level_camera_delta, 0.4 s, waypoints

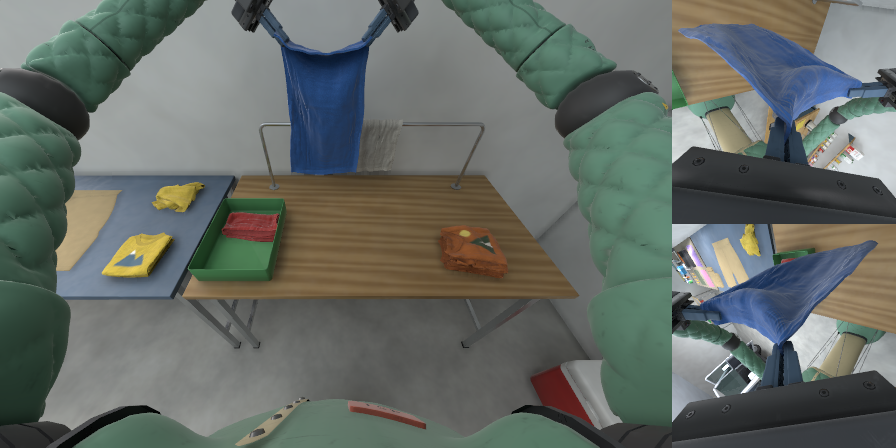R 83 91 739, -66 68 -32, 70 71 4, 3. L -136 92 738, 66 68 -31, 71 -70 -3, 3. Base. Head 0 46. Camera 730, 0 73 69, 100 0 0

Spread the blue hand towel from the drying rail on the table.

R540530532498500500501 L539529533499500500501 B500500500
